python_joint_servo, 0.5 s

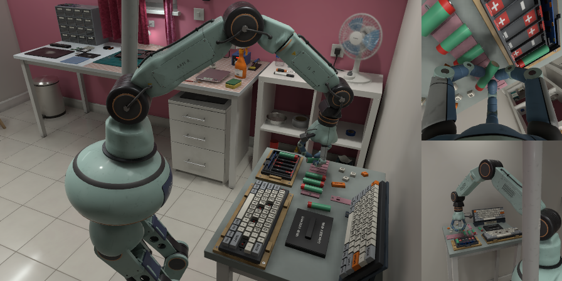R joints -3 44 80 6 57 -95, 548 48 47, -12 8 -99, -7 99 9, 17, tips 0 -21 133, 10 8 132, -13 9 131. Torso joints 286. Base. Camera 224 -928 675, -1 87 -50, 100 2 0
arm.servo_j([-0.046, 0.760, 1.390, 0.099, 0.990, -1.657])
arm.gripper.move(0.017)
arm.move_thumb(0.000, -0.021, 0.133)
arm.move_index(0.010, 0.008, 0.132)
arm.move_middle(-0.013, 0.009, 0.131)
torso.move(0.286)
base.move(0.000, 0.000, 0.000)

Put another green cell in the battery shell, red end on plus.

arm.servo_j([-0.056, 0.603, 1.762, 0.412, 0.766, -1.401])
arm.gripper.move(0.002)
arm.move_thumb(0.000, -0.017, 0.131)
arm.move_index(0.008, 0.004, 0.130)
arm.move_middle(-0.011, 0.006, 0.130)
